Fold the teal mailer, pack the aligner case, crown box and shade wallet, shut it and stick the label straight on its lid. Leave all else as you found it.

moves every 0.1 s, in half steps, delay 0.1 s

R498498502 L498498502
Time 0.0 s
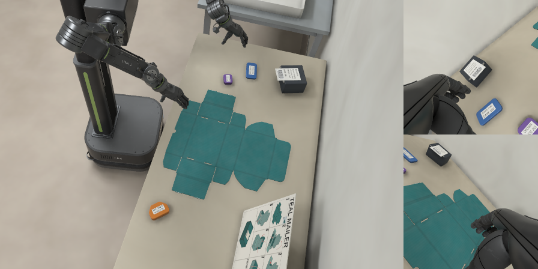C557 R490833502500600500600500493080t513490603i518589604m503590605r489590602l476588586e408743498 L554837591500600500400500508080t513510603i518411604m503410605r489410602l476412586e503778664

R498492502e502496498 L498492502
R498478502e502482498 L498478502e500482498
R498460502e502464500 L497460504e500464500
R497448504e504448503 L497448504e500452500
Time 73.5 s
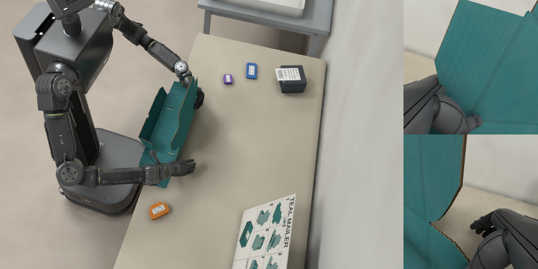C557 R499881457515581557598479505080t513490604i518586605m503588605r490588602l477586587e400838421 L511871524485533407403515521000t513469603i518459605m503460604r491461603l477460591e437851615

R434514498490502488500t500501500
R454510499t500501500
R474506500497502495500
hold
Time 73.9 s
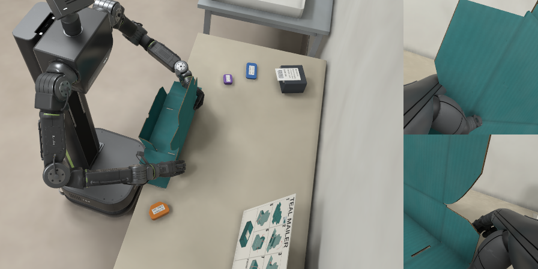C557 R490883457521582553596473505080t513491603i518588605m503588605r489589602l476586587e389837418 L511871524485533407403515521000t513469603i518459605m503460604r491461603l477460591e437851615

hold
hold
hold
R491512503500502500500i500499501r500499500
R483524505500506500500t500503501i500496501m500498500r500497500l500498501
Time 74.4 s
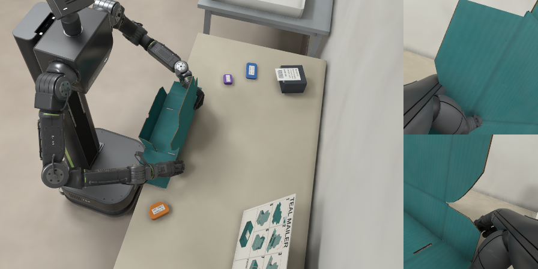C557 R489883457521582553596472505080t513491603i518588605m503588605r489589602l476586587e387837418 L511871524485533407403515521000t513469603i518459605m503460604r491461603l477460591e437851615

R481524505t500507502i500497501m500499500r500496500 Lt497473485m501511493r500504497l501501500
R483516503t500514502i500496501m500498500r500494500l500497502
R488510502t500526502i500491502m500495501
R489510504t501540498i500482502m500490501
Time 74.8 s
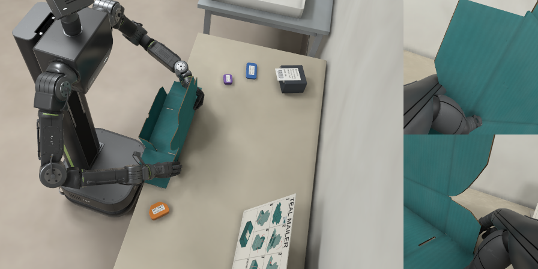C557 R486886457522582552596472502074t514498605i517582606m503586605r490583602l477583589e385837418 L511871524485533407403515521000t513469603i518459605m504460604r490461602l477461591e437851614

R491508505500498500500t500540494i500482501m500490500
R493504505500496500500t501530491i500484499m500484498r500499500l500499500
R491502505498494500500t498475500i500507496m500496499r500493500l500494502
R491502505498494500500t498480504i501500497m500486500r500483500l500487504
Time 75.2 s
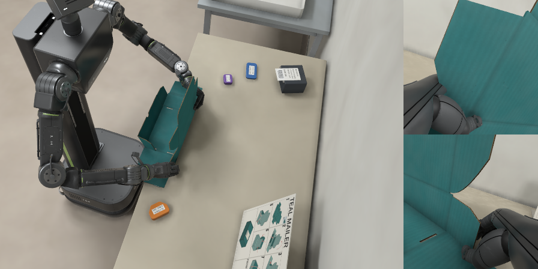C557 R485887457522582552596473503014t515540600i517562608m503571605r490581602l477581589e384837418 L511871524485533407403515521000t513469603i518459605m504460604r490461602l477461591e437851615

R491500505498494500500t498477503i501503496m500496500r500486500l500489502
R491500505498492500500t499490500i501500497m500497500r500493500l500494501
R491502507496488499500t499487500i500504498m500505500r500502500l500501500
R491504509494484497500t498490500i500501500m500501500r499500500l500499500
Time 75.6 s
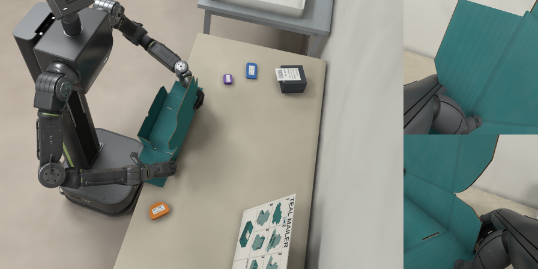C557 R484887458520583552596472507037t514517604i518568603m503566605r490567602l477570592e384837418 L511871524485533407403515521000t513469603i518459605m504460604r490461602l477461591e437851614

R490504511494480497500t498490500i500499501r500499500
R490504513492476497500t498496501i500499502m500497500r500497500l500498500
R489504517493472495500t498503500i500496502m500499500r500495500l500495500
R489506520491468494500t500517497i500489500m500496499r500496500l500496500
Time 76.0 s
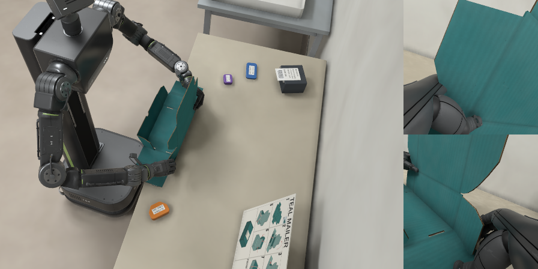C557 R483887459515585551594472519038t514517604i518570604m503566605r489566602l477569592e385837418 L511871524485533407403515521000t513469603i518459605m504460604r490461602l477461591e437851614

R491506529491464493500t502529490i500481498m500492498 Li497522487m500512492r501504498l501501500
R494504538489464494500t503533485i500478495m500488497l500499500
R496502550482470497500t502520492i500485497r500495500l500495500
R501502561477480502500t500506499i500493499m500495500r500493500l500493500
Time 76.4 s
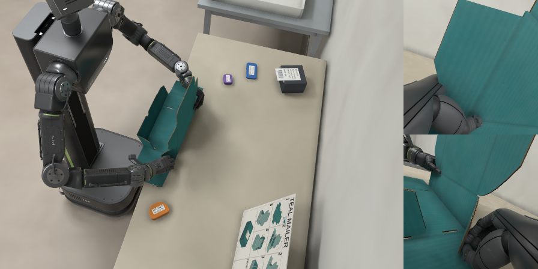C557 R481888463509587548588470538000t515544595i517551602m503556603r489563602l477565592e387839420 L511871524485533407403515521000t513469603i518460605m504460604r490461602l478461592e437851614

R503502559479492505500t500500502i500496499m500496500e531492495
R508500550487502508500t500499502i500496500m500497501r500494500l500494500
R511502544492508511500t501506498i500493498m500495499r500496500
R514504541496512510500t500505498r500496500l500495500
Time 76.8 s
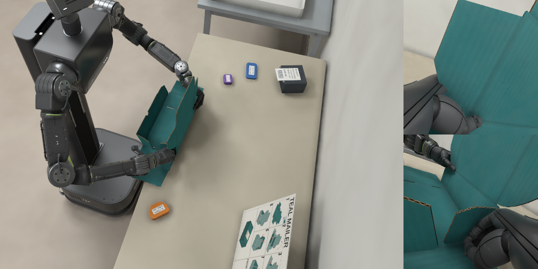C557 R482888472504592539587477544000t515544598i517550603m503551603r489554602l477556592e392838419 L511871524485533407403515521000t513469603i518460605m504460604r490461602l478461592e437851614

R515506545494520501500t501511495i499490496m500495499r500498501
R520506550487528492500t501507497i499491497m501499501
R522504550484534485500t500500501i500495499m500503502 Lr501503499l501501499
R522502542483536481500t499491504i501499501m500506503
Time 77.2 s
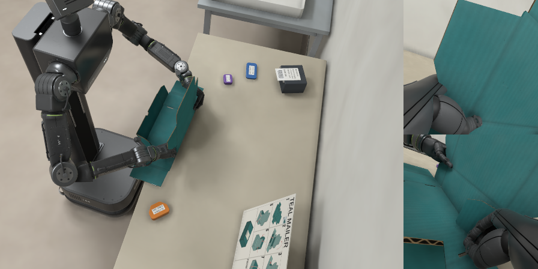C557 R484889477509594534591478535000t514546598i517550604m504544602r489546600l477553592e393841422 L511871525485533407403515521000t513469603i518459605m504460603r490461602l478461592e437851614

R517502531488528486500t498482506i501501502m500507504
R508500511493514493500m500507503r500504501 Lt497473486i497523486r500502499l499499500
R499496496502494502500m500505502
R489492482508480511500t500492502i500501500m500506501r500505501l500502500
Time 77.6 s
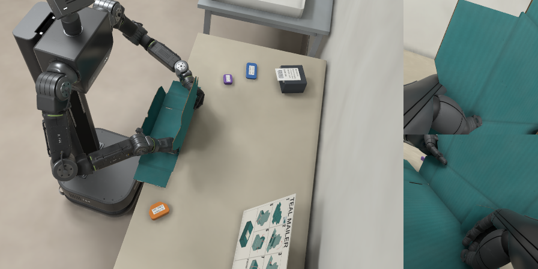C557 R487889482520594526593473524006t513533603i518551606m504551606r489550602l477553592e390849432 L511871525485533407403515521000t513469603i518459605m504460603r490462602l478462591e437851615

R484490471514474516500t500493502
R483490465514474516500t500492502i499502499m500505500r500505500l500503500
R484490461514478516500t500493501i499503500m499505500l500503500
R484492459510480514500t500498500m499503500r500501499
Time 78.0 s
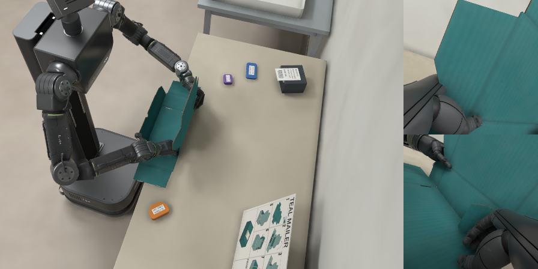C557 R484887478509594534591479535017t513524605i518553605m504556606r489555602l477555592e393842423 L512871525485533407403515521000t513469603i518459605m504460603r490462602l477461591e437851615

R483492453514480504500t500497500i500504500m499505500r500503500l500504500
R484490447515482494500t500499500m500503500r500501500l500503500
R486476447516484486500t500497500i500504500m500504499r500503500l500504500
R487462453514486486500m501500499
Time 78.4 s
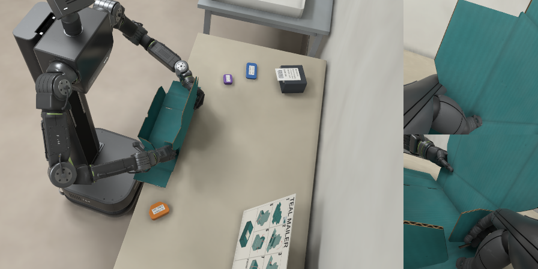C557 R481886471503591541588478543025t513521605i517557605m503561606r489557602l477559592e394835417 L512871525485533407403515521000t513469603i518459605m504460603r490462602l477461591e437851615

R488442464m500499500r500502500
R488424476m500498500
R489412482
R488412488
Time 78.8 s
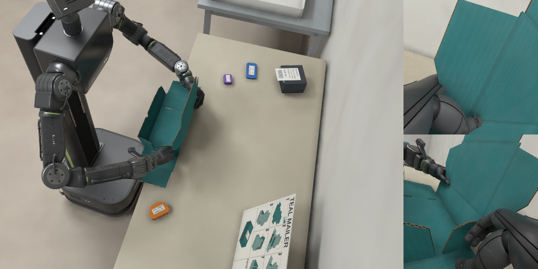C557 R480876466506589545584471546027t513520605i517559606m503560606r489559602l477561592e390831414 L512871525485533407403515521000t513469603i518459605m504460603r490462602l477461591e437851615

R491436491
hold
hold
hold
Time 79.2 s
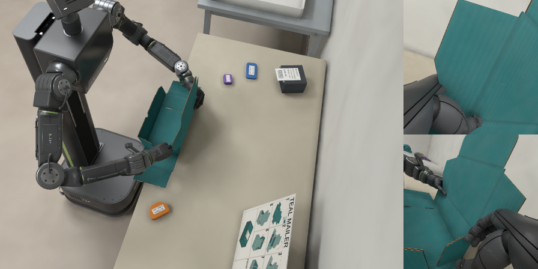C557 R479867464506589545584471546027t513520605i517559606m503560605r489559602l477561592e388825410 L511871525485533407403515521000t513469603i518459605m504460603r490462602l477461591e437851615

hold
hold
R499526504
R499554506
R499576508e507532521
